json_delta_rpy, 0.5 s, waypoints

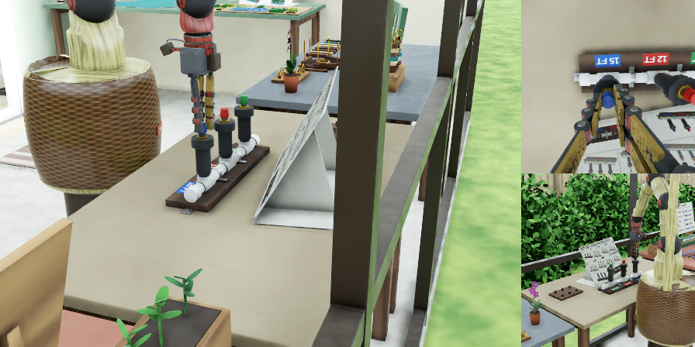R 408 -409 190, -1 0 -100, 26 97 0, 18. Base. Camera 667 -1770 633, -8 92 -38, 100 9 -1

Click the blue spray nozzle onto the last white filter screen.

{"arm": {"position": {"x": 0.1, "y": -0.1, "z": 1.1}, "rotation": {"roll": 0.0, "pitch": -0.1, "yaw": 0.0}, "grip": 0.27}}
